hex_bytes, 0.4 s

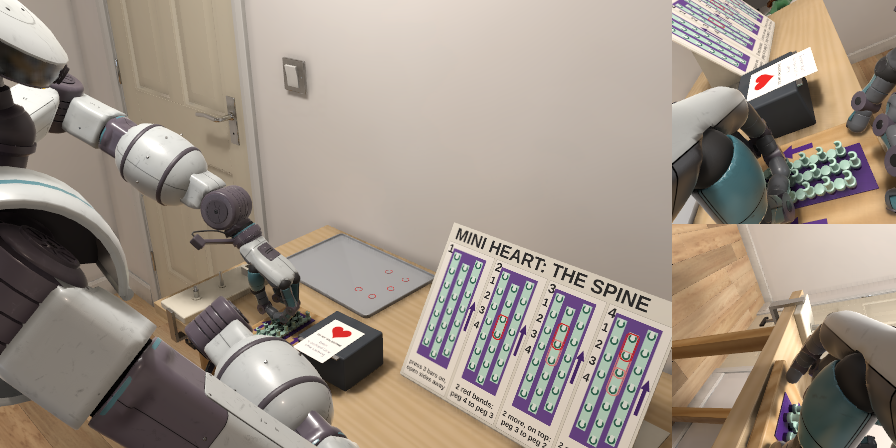R -218 800 1103, 42 75 51, -73 -6 68, 43, tips 13 16 151, 21 104 153, 9 54 93. L -154 788 1186, 2 100 -9, -86 6 50, 0, tips 23 -50 134, 28 -63 135, 9 -56 79. Camera 832, -2 44 90, 100 5 0

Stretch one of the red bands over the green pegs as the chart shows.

8018098007FE8007FD99A80080080080C8078058008008008E37CB7B28008007FCFFB7FE8037FE8007FC7FE800800800
